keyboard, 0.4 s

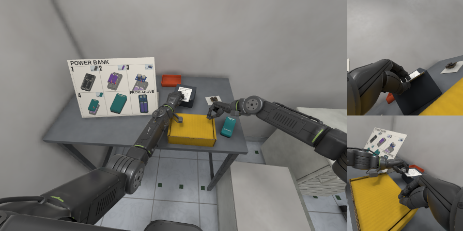R 166 535 433, -46 88 -11, -42 -11 90, 0, tips 13 36 104, 20 42 105, 5 42 105, -8 35 51, -18 34 46. L 41 574 586, 39 69 62, -19 71 -68, 2, tips 13 -37 103, 20 -50 105, 6 -54 104, -8 -34 53, -18 -33 48. Base. Head 7 50. Camera 1501, 0 77 64, 100 0 0

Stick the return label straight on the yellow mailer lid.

L> a1 r12 x2 thumb 0 1 0 index 0 3 -1 middle 0 1 -1 ring 0 0 -1 little 0 0 -2
